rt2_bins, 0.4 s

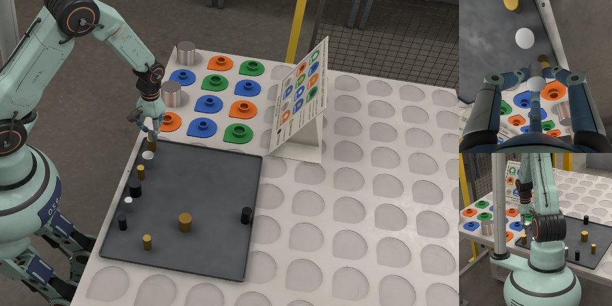R 292 316 127, 0 -1 -100, -55 84 -1, 25, tips 0 -19 146, 18 11 146, -18 11 146. Base. Camera 643 -792 1292, -5 67 -74, 99 16 7

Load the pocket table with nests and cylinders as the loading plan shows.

0 131 213 120 128 128 128 237 128 128 128 128 128 128 128 128 128 128 128 128
